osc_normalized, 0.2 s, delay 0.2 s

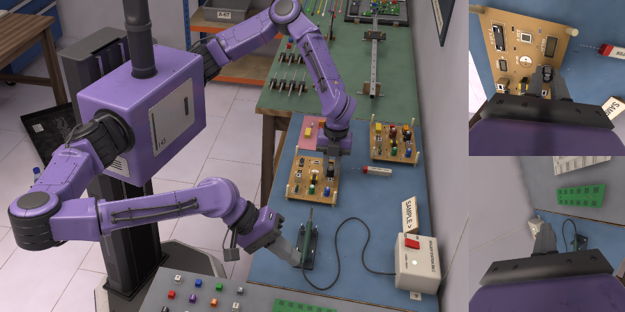R 593 -247 953, 74 21 -64, -62 -17 -77, 0. L 518 206 840, 1 -1 -100, 96 27 1, 20. Base. Camera 835 -920 1748, -39 70 -60, 87 49 -1

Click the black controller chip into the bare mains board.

[0.000, 0.000, 0.000, 0.000, 0.000, 0.000, 1.00, 0.000, 0.000, 0.000, 0.000, 0.000, 0.000, 0.25, 0.000, 0.000, 0.000]
